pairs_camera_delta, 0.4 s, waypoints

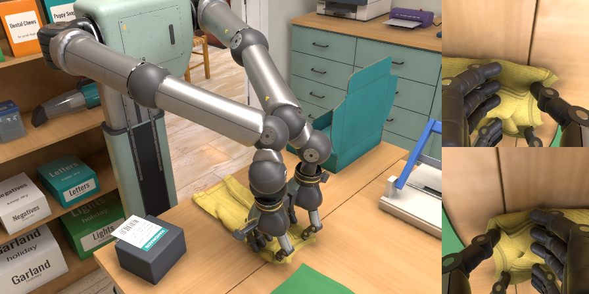R 117 237 905, 11 78 61, -65 -41 64, 35, tips 0 -27 145, 23 25 147, 0 25 146, -23 25 146. L 187 200 957, -5 85 52, 65 43 -63, 34, tips 0 27 145, 23 -25 146, 0 -25 147, -23 -25 147. Base. Camera 706, -7 -85 -52

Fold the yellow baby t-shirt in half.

R: position x=+1 y=+2 z=+2 rotation rx=-0.3 ry=+0.1 rz=-0.2 grip=-1 thumb thumb_x=+0 thumb_y=+0 thumb_z=+0 index index_x=+0 index_y=+0 index_z=+0 middle middle_x=+0 middle_y=+1 middle_z=+0 ring ring_x=+0 ring_y=+1 ring_z=+0 | L: position x=-1 y=+1 z=+1 rotation rx=-0.2 ry=+0.3 rz=-0.2 grip=-1 thumb thumb_x=+0 thumb_y=+0 thumb_z=-1 index index_x=+0 index_y=+0 index_z=+0 middle middle_x=+0 middle_y=+1 middle_z=+0 ring ring_x=+0 ring_y=+0 ring_z=+0 | base forward=-1 left=+1 turn_left=+0.0
